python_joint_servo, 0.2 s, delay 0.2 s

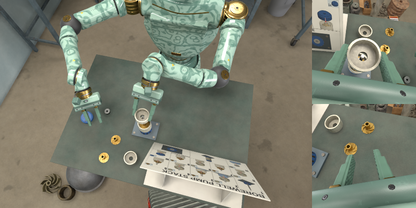R joints 103 55 -87 89 -108 53 -9, 699 -263 930, 61 38 -69, 51 -86 -1, 37. L joints 95 1 -62 85 72 -118 -81, 650 -51 1012, 72 -9 -69, -13 -99 0, 58. Torso joints 198. Base. Camera 926 101 1821, -38 -12 -92, -24 97 -3
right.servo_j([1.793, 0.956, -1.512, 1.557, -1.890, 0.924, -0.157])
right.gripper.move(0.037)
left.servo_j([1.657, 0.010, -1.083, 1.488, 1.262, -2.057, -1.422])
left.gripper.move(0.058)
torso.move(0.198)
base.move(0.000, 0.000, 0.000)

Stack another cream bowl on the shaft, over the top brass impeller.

left.servo_j([1.618, 0.023, -1.109, 1.506, 1.217, -2.019, -1.424])
left.gripper.move(0.048)
